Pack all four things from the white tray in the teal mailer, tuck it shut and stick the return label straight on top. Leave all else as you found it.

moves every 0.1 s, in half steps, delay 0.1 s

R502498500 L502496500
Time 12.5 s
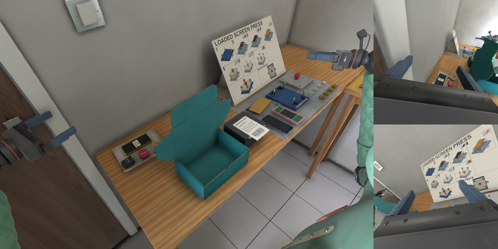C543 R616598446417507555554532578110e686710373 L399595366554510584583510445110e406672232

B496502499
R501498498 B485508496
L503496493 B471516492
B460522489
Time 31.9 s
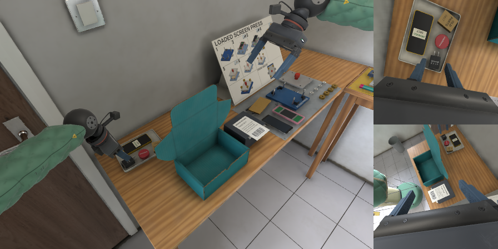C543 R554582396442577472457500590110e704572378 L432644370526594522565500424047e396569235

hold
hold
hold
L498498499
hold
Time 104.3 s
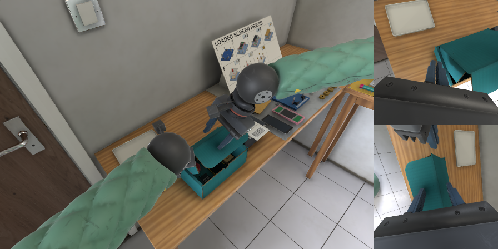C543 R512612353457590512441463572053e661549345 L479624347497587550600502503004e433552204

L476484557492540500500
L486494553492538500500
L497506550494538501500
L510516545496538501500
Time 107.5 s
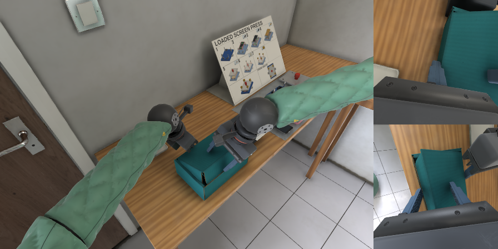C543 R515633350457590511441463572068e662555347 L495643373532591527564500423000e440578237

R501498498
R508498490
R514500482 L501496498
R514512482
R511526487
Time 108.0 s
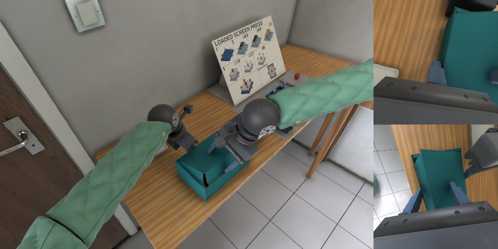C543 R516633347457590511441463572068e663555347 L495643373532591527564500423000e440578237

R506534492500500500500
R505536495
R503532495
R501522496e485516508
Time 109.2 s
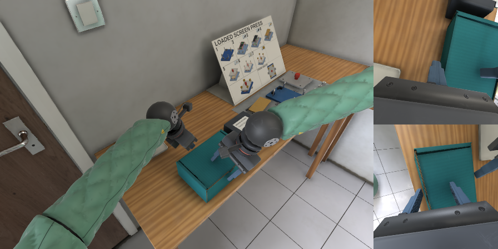C543 R518636346457590512441462571068e664555347 L494637373533591527564500423000e440576237

R537448516515506503500e530474487 L495440495e510484508
R556466528524508505480e545474483 L492444485
R571482533530510507500 L491448469
R576490536534510506489 L489454453
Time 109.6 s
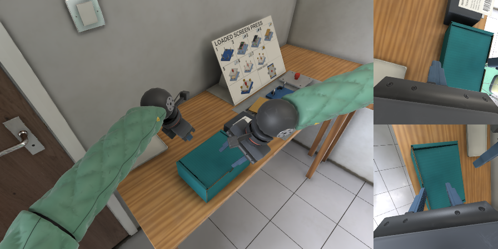C543 R526629351455586525445452568048e675549343 L493627372533591527564500423000e440571233

R579494539534512506500 L489458445
R582496543534512504495e562508492 L490462441
R586500550528510504500e568518492 L492468448
R589504557521506503500e576530493 L492476459
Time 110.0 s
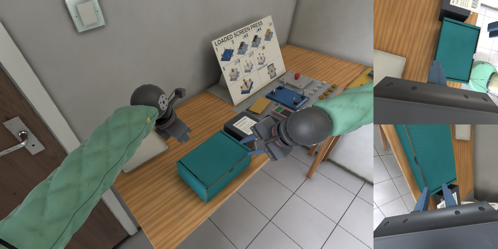C543 R543628359455575548453434559032e691550340 L491619360532591527564501423000e435568223

R586510562513504501500e578538492 L497486478
R578512560e570538492 L500492492
R560512548e554534494 L501498498
R542508531e537540502
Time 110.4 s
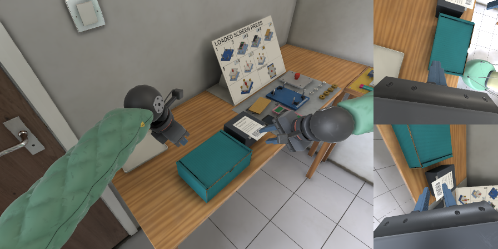C543 R560630372455571554455429555032e707557338 L490617357532591527564500423000e434567220

R522502515e518532506
Re501514506
R500496498
hold
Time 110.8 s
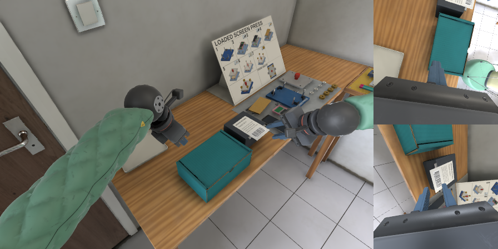C543 R564631375455571554455430555032e711561337 L490617357532591527564500423000e434567220

hold
R500496498500500502500
R495504503
R488516511
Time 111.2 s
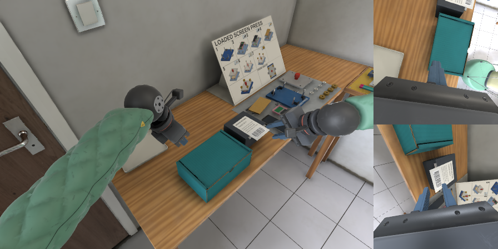C543 R564632376455571555455429555032e711561338 L490617357532591527564500423000e434567221

R481524517
R478526521
R480524521e461506519
R484518520
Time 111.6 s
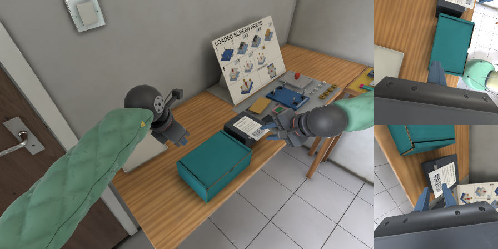C543 R560638380455571554455429555032e706563341 L490617357532591527564500423000e434567221

R485506514
R490496509
R495484503
R500476498
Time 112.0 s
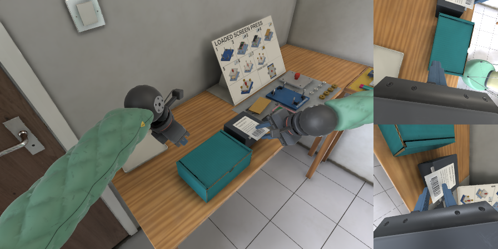C543 R558637383455571554455429555032e704563341 L490617357532591527564500423000e434567220

R500476498
hold
hold
R501496498500500500497
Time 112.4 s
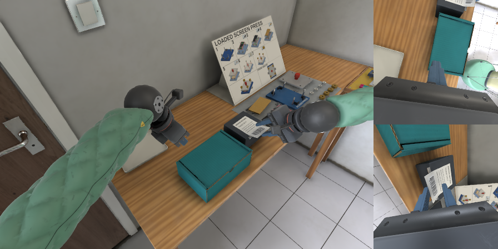C543 R558635383455571554455429555032e704562341 L490617357532591527564500423000e434567220

hold
hold
R500496498500500500497
hold
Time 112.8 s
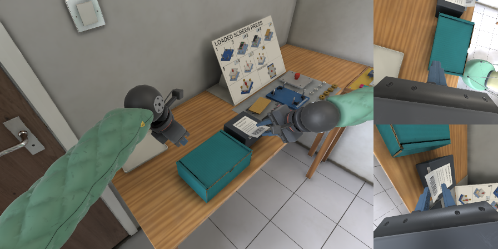C543 R558635383455571554455429555026e704562341 L490617357532591527564500423000e434567220

R500496498502500500497
hold
R499498496500500500497
hold
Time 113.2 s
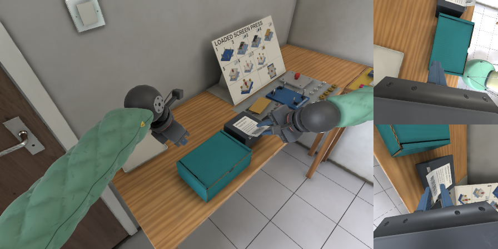C543 R558635383455571555455429555020e704562341 L490617357532591527564500423000e434567220

R500496498500500500497
R501496498
R501496498500500500497
hold
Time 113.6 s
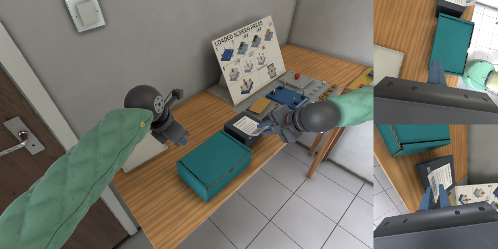C543 R558635383455571555455429555014e704562341 L490617357532591527564500423000e434567220

R500498498500500500497
hold
R500496498500500500497
hold
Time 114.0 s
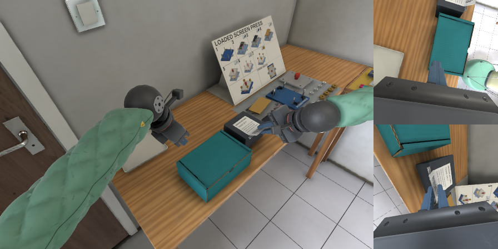C543 R558635383455571554455429555005e704562341 L490617357532591527564500423000e434567220

R499496496500500500497
hold
hold
R501498496500500500500
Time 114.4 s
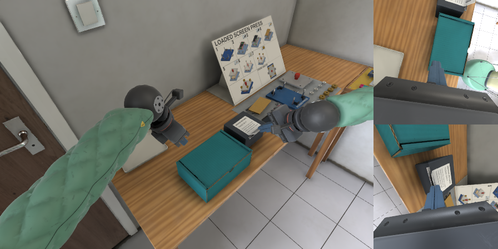C543 R558635383455570555455429554000e704562341 L490617357532591527564500423000e434567220

hold
hold
R498484499
R496472501e484484500
R495458503
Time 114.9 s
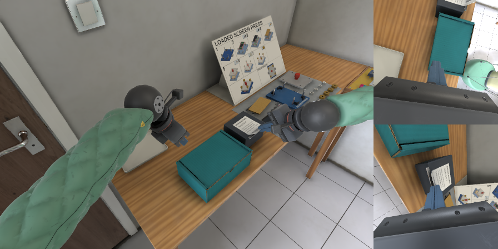C543 R557633383455571555455429555000e704560340 L490617357532591527564500423000e434567220

R495456503
R498446500
R500438498
R497434495e490474492
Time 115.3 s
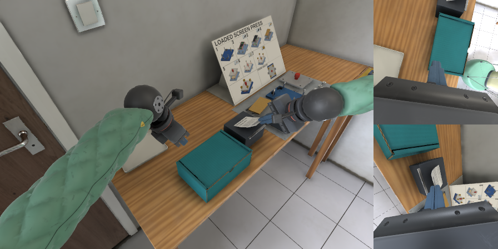C543 R557622384455571555455429555000e705556339 L490617357532591527564500423000e434567220

R489436490e482470494
R465452473e458470504
R439470457e431474514
R415490444e406474520
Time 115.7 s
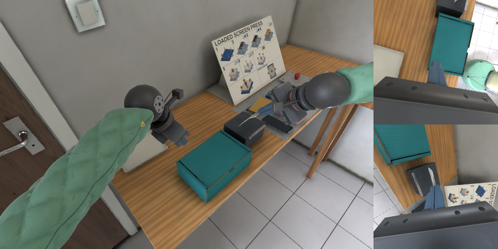C543 R550613379455571554455429555000e698549338 L490617357532591527564500423000e434567220

R408500439e396478520
R405502436e389480518
R407504435e391484515
R409504435e388488512
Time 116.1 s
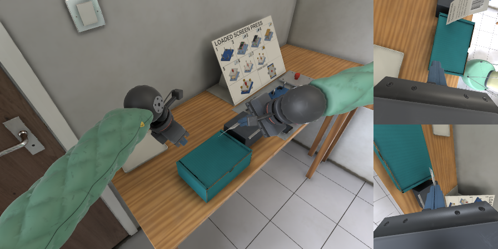C543 R531614367455571555455429555000e678544340 L490617357533591527564500423000e434567221

R414504440500498500500e393492508
R434502454e415498505
R453500468e437502504
R477498481
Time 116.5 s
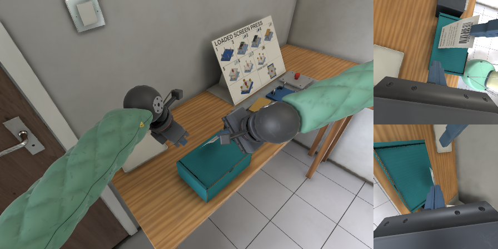C543 R516615357455571554455430555000e662541340 L490617357533591527564500423000e434567220

hold
hold
hold
hold
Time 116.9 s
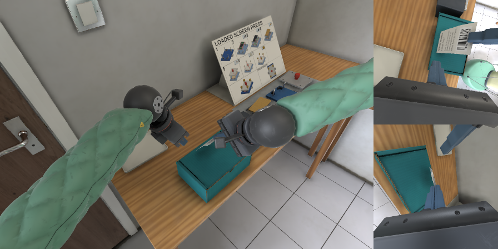C543 R515615356455571554455429555000e660541340 L490617356533591527564500423000e434567220

hold
R504508499
R505518497
R509524496
R509524494
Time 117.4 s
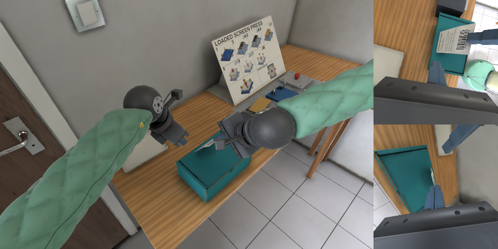C543 R515619356455571554455429554000e660542341 L490617356533591527564500423000e434567220

R511524493
R510522489 L504498499
R511522487e490516509 L515506505
R511522487e492514508 L529516512502500501500
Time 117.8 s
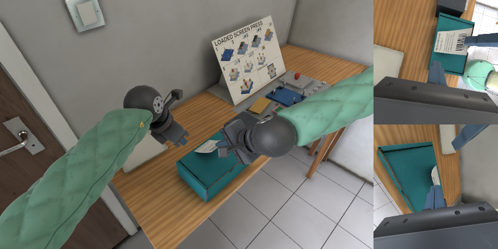C543 R517623355455571554455429554000e661545343 L490618357533591527564500423000e434567221

R512524489e492518510 L541524519
R512524489e494520510 L544528521503500503500
R511522487e492520510 L546530520
R511522487e492520510 L543532517502500501500
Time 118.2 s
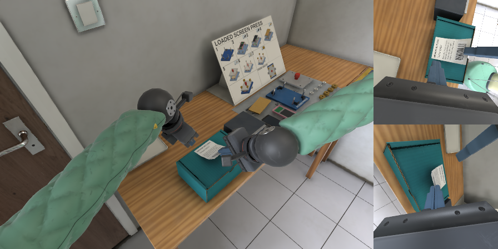C543 R519629352455571554455429555000e661547344 L499624361531591528563502423000e437568227

R508522490e492520510 L540536515
R506520492e492520510 L535542510
R503512495e492516508 L528540508
L522536507
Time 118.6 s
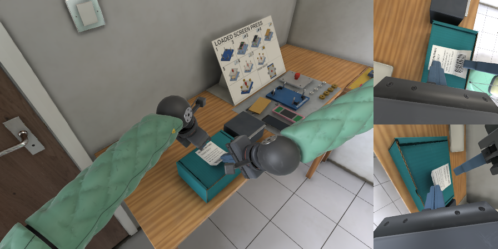C543 R520634351455571554455429554000e661549345 L506633364531591529564503423000e439570232

L515528503
L506520499
hold
L500502498
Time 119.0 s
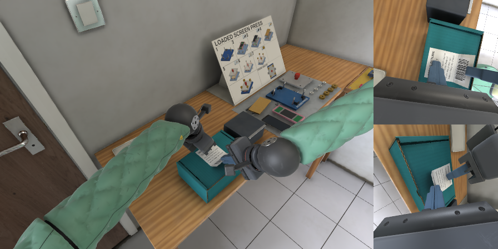C543 R520634351455571554455429554000e660549345 L508637365531590529564503423000e439572234

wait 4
R501496498
hold
hold
R501496498500500502520
hold
hold
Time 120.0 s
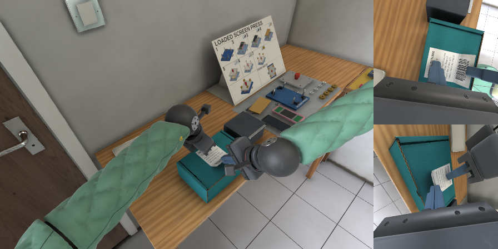C543 R520634351454570554455429554019e660549345 L508637365531590529564503423000e439572234

hold
R506494490
R514492482
R521490475
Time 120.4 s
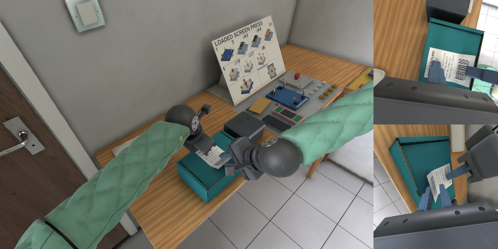C543 R521633349454570554455429554020e662549345 L508638365531590529564503423000e439573234

R524486472
R529476465500500500511e515488494
R536464459e522478489
R542452449500500500523e529472485 L501496498
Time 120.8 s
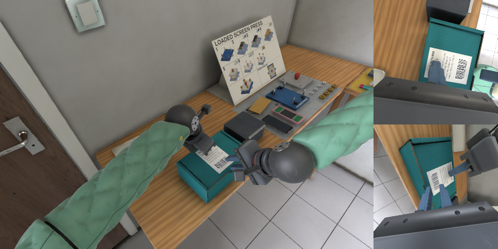C543 R526630343454570554455429554020e666545343 L508638365531590529564503423000e439572234

R545446446e533474482 L503484495
R547440444500500498512e536472479 L509480488
R547442444e534474480 L521484475
R540450450500500500505e529478483 L527496467
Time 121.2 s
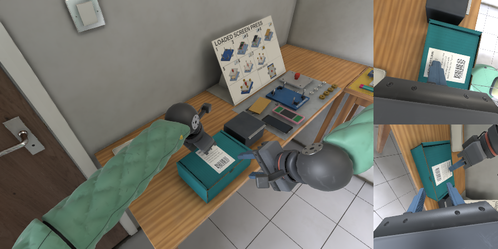C543 R536618331454571554455429554055e675538337 L510635362531590529564503423000e439571232

R530462462 L527504467
R519476477 L519510477
L508514490
L501512496
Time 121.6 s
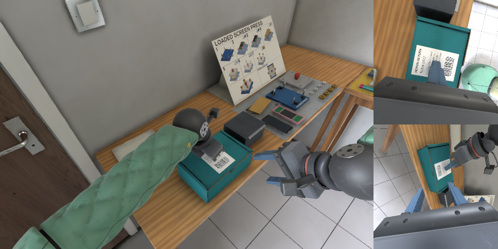C543 R541612326454570554455429554060e679535335 L514637358531590529564503423000e438570231

L500506498
L501496496e507500511
L503486495e506494507
L511480487e505494505
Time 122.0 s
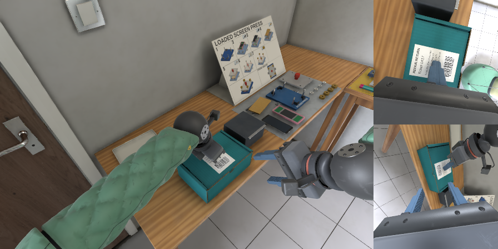C543 R541613326454571554455429554060e679535335 L514638357531591529564503423000e438569230

L521484475e500498498
L527496465
L527502467
L519508477
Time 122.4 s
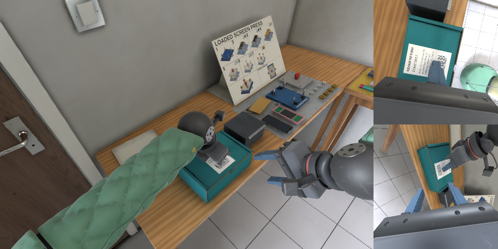C543 R541613326454571554455429554060e679535335 L518636352531590529564503423000e438567228

R501498498 L509514488
L505514495
L501506498
hold
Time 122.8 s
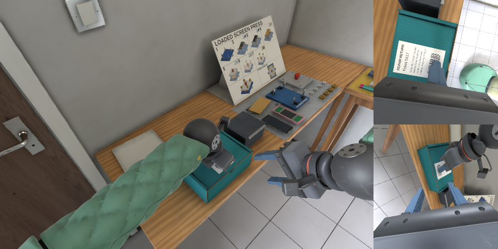C543 R541613326454571554455429554060e679535335 L520638350531590529564503423000e437568228

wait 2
L501486498
L498468499500500502510
L488446494
L474438487500500500525
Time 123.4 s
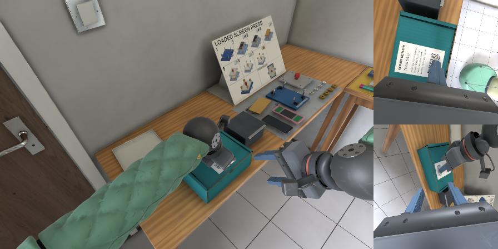C543 R541613326454571554455429554060e679535335 L519635350530591529564504423010e437566226

L454430480e488486468
L439428475500500500520e484488458
L434426474
L439434475500500500509
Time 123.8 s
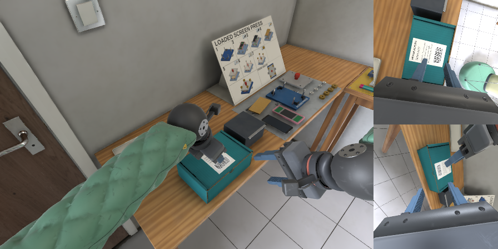C543 R541613325454571554455429554060e679535335 L508619346531591530564504423051e434562216

L452444480
L466460485
L484480491
hold
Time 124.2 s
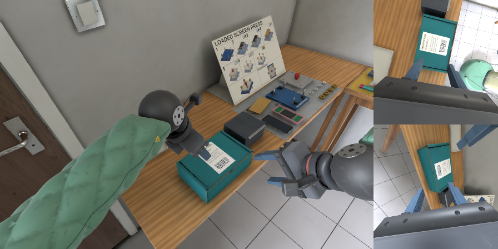C543 R541613326454571554455429554060e679535335 L500611343531590530564504423060e431562211

hold
hold
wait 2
L506496499
hold
